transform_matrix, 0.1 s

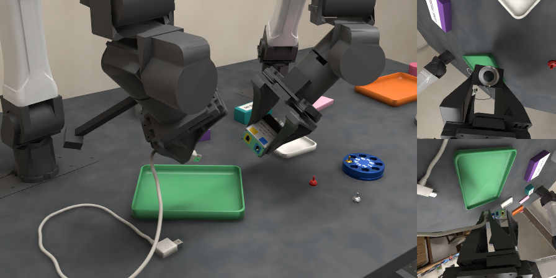R 306 -200 96, -3 66 -75, -84 39 38, 10. L 315 -42 72, -38 -58 -72, 87 3 -48, 44. Camera 753 -573 411, -65 62 -45, 69 73 1
right matrix: -0.540 -0.841 -0.034 0.306 -0.642 0.386 0.662 -0.200 -0.544 0.379 -0.748 0.096; gripper: 0.010
left matrix: -0.304 0.874 -0.379 0.315 0.816 0.033 -0.577 -0.042 -0.491 -0.485 -0.724 0.072; gripper: 0.044

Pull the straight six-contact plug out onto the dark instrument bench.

right matrix: -0.533 -0.846 -0.035 0.309 -0.647 0.380 0.662 -0.200 -0.546 0.375 -0.749 0.094; gripper: 0.000
left matrix: -0.304 0.874 -0.379 0.316 0.816 0.033 -0.577 -0.043 -0.492 -0.484 -0.723 0.072; gripper: 0.034
